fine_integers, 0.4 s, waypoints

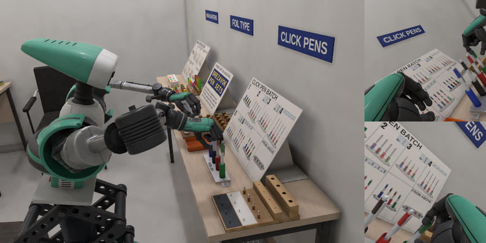R 521 -108 942, 41 -9 -91, 89 -16 42, 15, tips 15 26 124, 15 68 125, 6 43 74, -10 40 66, -21 39 60. L 503 195 939, 44 -52 -74, -56 48 -67, 8, tips 15 -35 125, 21 -58 125, 4 -59 126, -12 -59 122, -28 -61 110. Base. Camera 301 -1034 1446, 11 91 -40, 98 -16 -8
52132,-10821,94181,21314,17782,3824,1485,1485,2553,12415,1545,6755,12486,649,4321,7424,-969,3987,6589,-2101,3880,5958,50255,19521,93871,-10893,25196,-10248,831,1538,-3521,12458,2099,-5847,12531,410,-5856,12555,-1246,-5909,12178,-2762,-6092,10952,0,0,0

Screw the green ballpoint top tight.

52609,-12281,94168,21319,17759,3833,1511,1472,2565,12414,1532,6764,12488,643,4342,7383,-974,3993,6587,-2077,3873,5964,50259,19510,93917,-10890,25196,-10246,827,1528,-3479,12460,2100,-5795,12593,407,-5886,12554,-1247,-5903,12180,-2756,-6088,10953,5,-4,-2
